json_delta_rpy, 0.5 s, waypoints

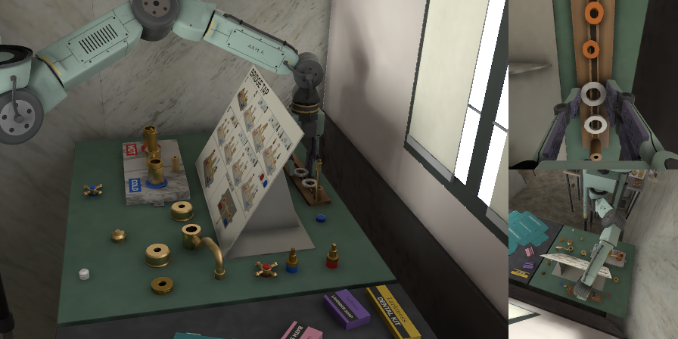R 859 101 796, 0 1 -100, 100 1 0, 37. Base. Camera 427 -1116 1456, 22 86 -46, 97 -24 2

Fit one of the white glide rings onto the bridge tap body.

{"arm": {"position": {"x": 0.0, "y": 1.2, "z": 33.4}, "rotation": {"roll": -0.5, "pitch": 0.0, "yaw": -0.1}, "grip": 0.27}, "base": {"forward": -0.1, "left": 0.0, "turn_left": 0.0}}
